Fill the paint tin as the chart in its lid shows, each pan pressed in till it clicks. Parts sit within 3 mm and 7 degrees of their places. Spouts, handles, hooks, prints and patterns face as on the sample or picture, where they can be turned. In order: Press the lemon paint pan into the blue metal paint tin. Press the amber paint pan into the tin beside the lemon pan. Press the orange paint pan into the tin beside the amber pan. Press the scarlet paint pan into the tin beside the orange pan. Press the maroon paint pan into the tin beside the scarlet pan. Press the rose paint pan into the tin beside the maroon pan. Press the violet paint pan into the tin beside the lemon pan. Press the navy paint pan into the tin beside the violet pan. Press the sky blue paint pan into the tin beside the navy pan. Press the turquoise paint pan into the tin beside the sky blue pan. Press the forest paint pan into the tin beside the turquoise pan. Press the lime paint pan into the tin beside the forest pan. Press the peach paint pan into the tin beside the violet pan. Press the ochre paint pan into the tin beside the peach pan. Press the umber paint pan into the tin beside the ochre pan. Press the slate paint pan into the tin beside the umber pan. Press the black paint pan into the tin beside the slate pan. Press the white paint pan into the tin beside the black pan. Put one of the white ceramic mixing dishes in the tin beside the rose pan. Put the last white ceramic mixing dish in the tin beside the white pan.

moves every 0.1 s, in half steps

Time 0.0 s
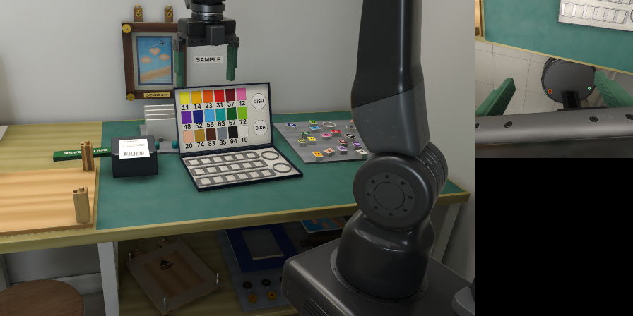C526 R486565473500600500585500553110e545472411

R501498498
B501496496
R503500499 B504485485
B507471472
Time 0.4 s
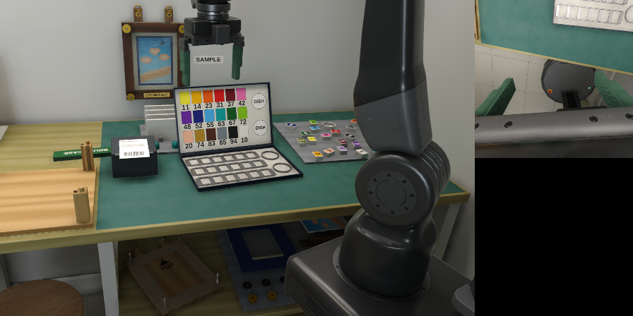C526 R489565476501600500586499552110e548472413

B510458459
B511449450
B512444446
B512443445
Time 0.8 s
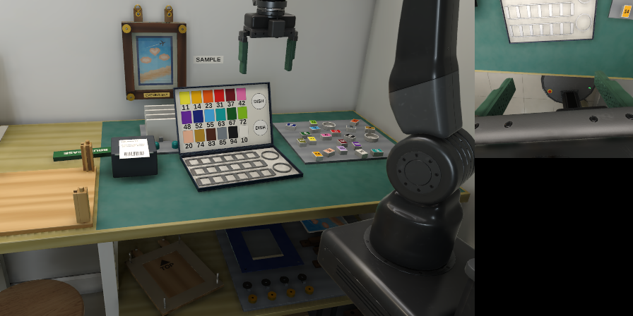C526 R520565503500600500592500539110e568472432

B511447448
B510455455
B508466466
B505480480
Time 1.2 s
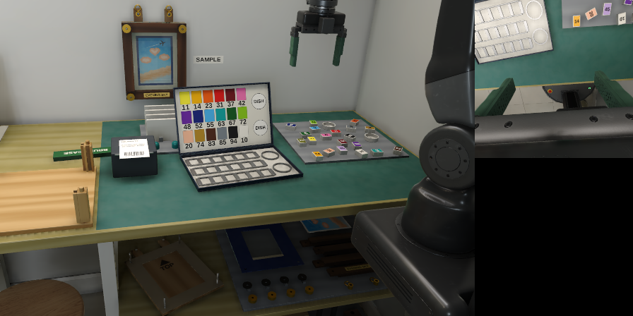C526 R555565525500600500597500525110e590472446

hold
hold
hold
hold
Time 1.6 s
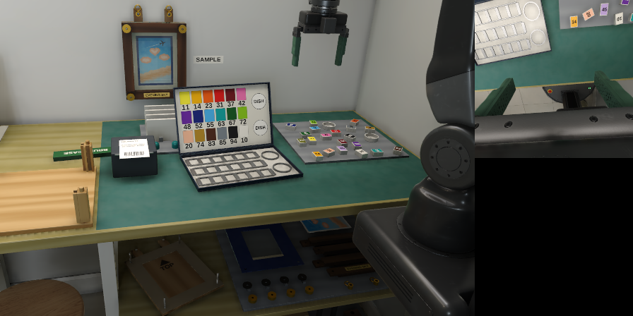C526 R554565525500600500597500525110e592472447

hold
hold
hold
R502502500500498500460
R503508505500494500460
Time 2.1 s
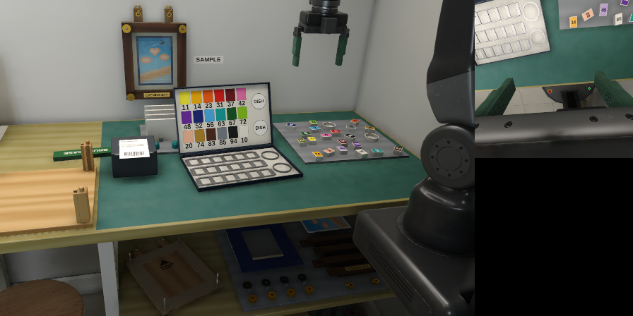C526 R555565525500600500597500525110e592472447

R507522516500486500460
R511538527500476500500
R513558542500464500460
R516574550500456500471
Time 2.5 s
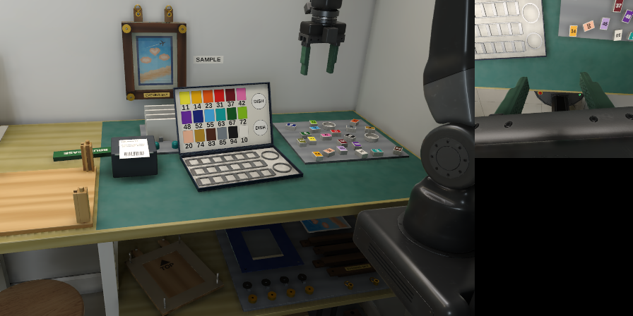C526 R557574531500600500591500542070e589474455

R518582557500452500500
R518584559502448500500
R517584561502446500500
R519584562502446500500
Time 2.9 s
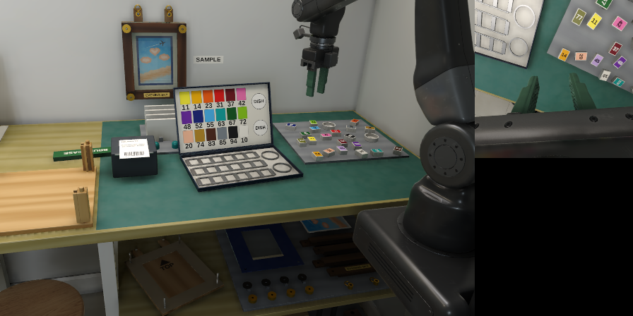C526 R560593544500600500568500574041e583482471

R520586560502446500500
R520586560502448500500
R520584560500448500500
R518582559500446500500
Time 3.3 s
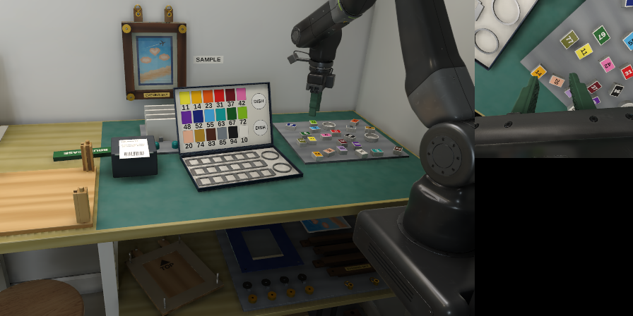C526 R565612558500600499533500594041e579494489

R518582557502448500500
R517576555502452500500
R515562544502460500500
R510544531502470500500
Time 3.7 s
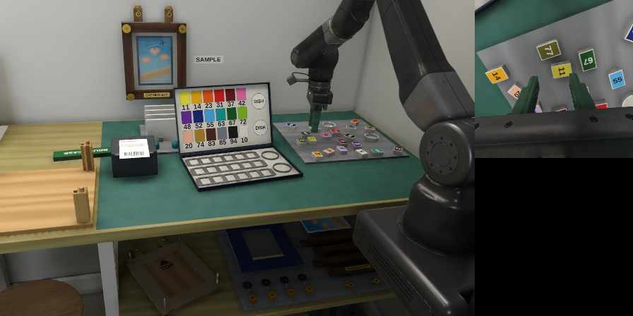C526 R568629570500600499497501600041e577507503

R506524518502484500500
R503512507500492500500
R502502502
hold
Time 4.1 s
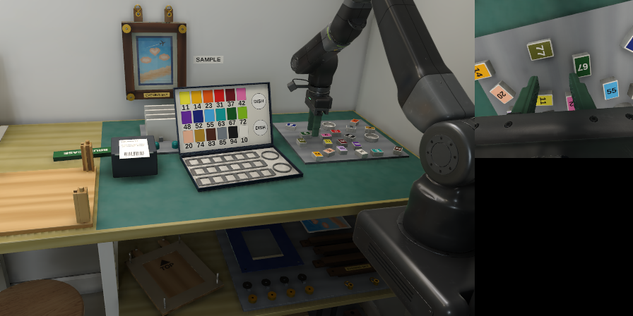C526 R569633573500600500489500599041e577511506

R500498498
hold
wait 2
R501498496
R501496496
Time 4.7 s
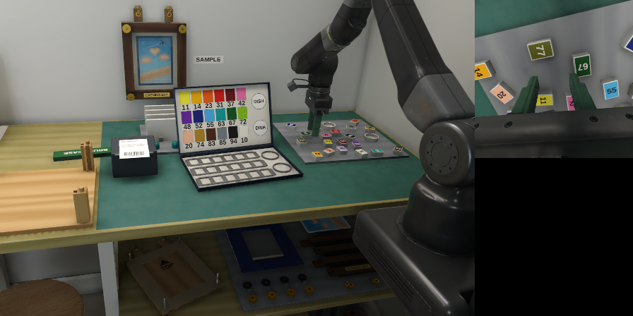C526 R569633573500600500489500599041e577510506

hold
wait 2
R503500497500500500503
R507500495
R518498494502502500500
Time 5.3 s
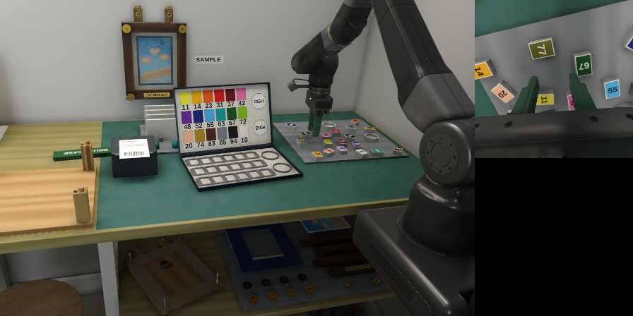C526 R569633572500600500489500599044e578510505

R527498489502504500500
R536498485500504500500
R542500487500504500500
R540500486500504500500
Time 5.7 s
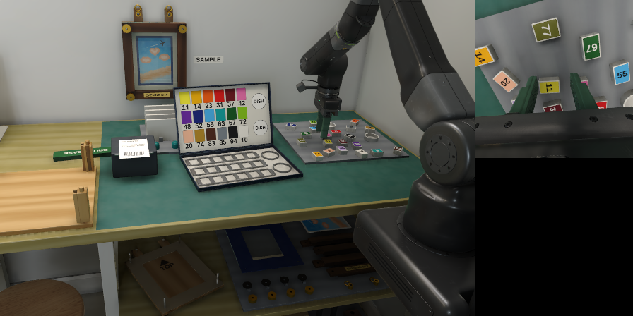C526 R577633570500600500492500600044e581508505

R531500488500504500500
R520500492
R509498496
R503498497
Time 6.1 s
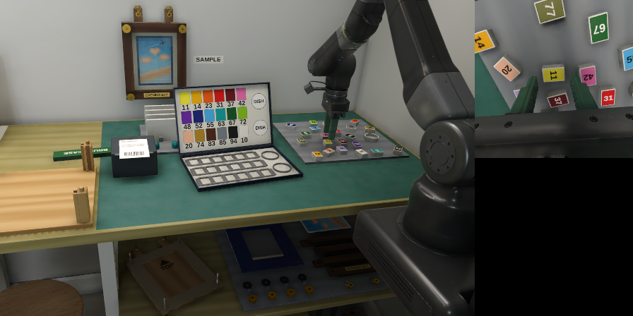C526 R581633568500600500493500600044e584507505

hold
hold
R500506498
R500516498
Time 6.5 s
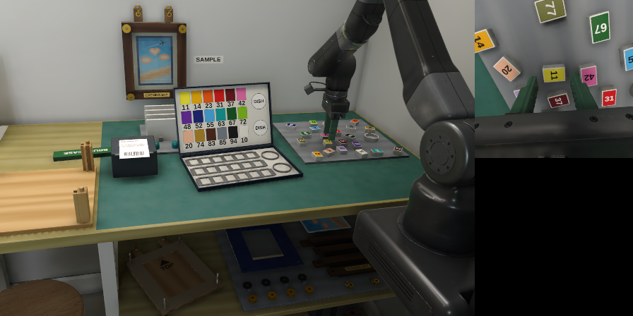C526 R582634568500600500493500600044e584507505

R500524500500502500500
R500528500
R500522498
R500512498500500500460
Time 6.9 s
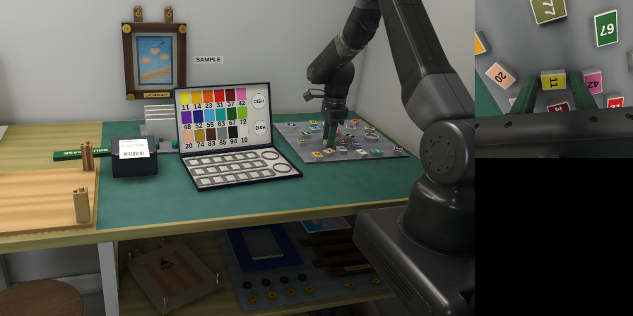C526 R581639568500600500494500600044e583510507

R500504498500500500460
R500500498500500500460
hold
R500498498500500500467
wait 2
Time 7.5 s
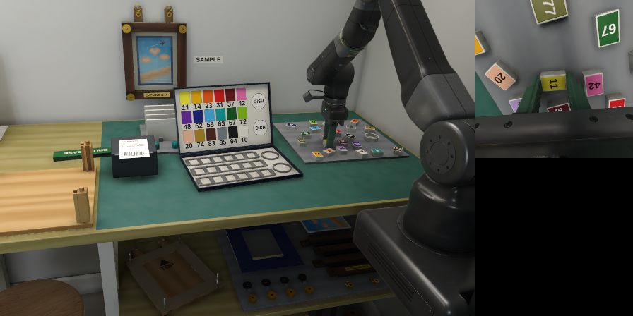C526 R581640568500600500494500600033e583511508

R500492500
R500486498
R497470497
R487458493500498500500
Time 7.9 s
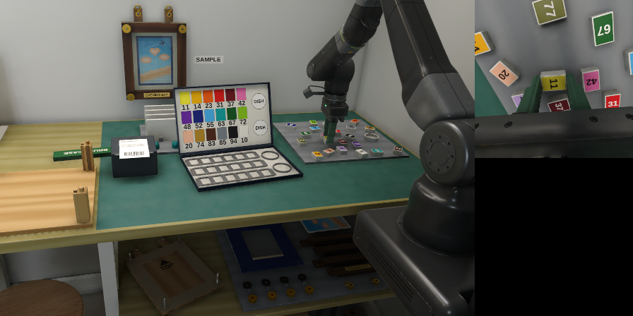C526 R581635568500600500494500600033e583509506

R468456485500496500500
R446466476500496500500
R421480468500494500500
R400492460500492500500
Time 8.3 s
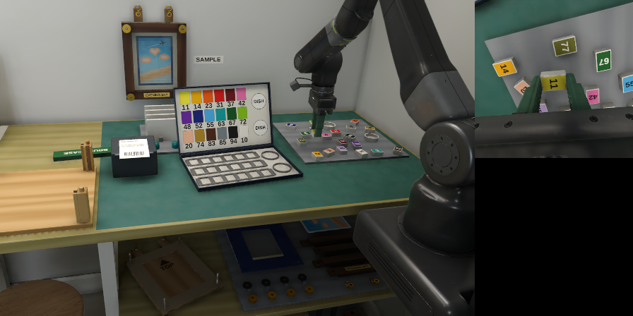C526 R567629563500600500490500599033e578504500

R387498455500490500500
R381498454500490502500
R381498454500490502500
R383498452500490500500
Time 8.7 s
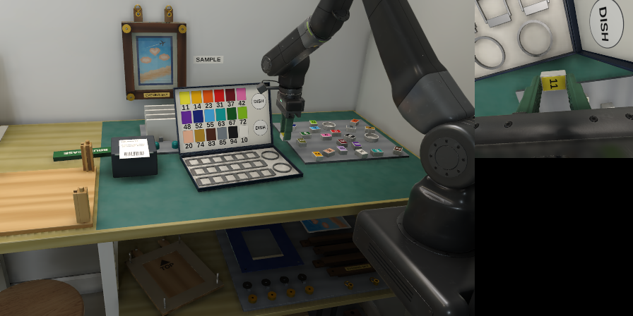C526 R544629554500600500483500599033e564504493

R382498452500492500500
R382500452500492502500
R383500454500490502500
R383500454500490502500
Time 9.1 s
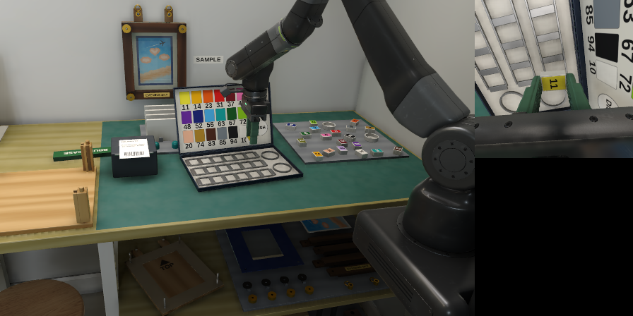C526 R514630542501600500476500597033e551507485

R383502452500490502500
R385508453500490502500
R389512455500490500500
R394518459500492500500
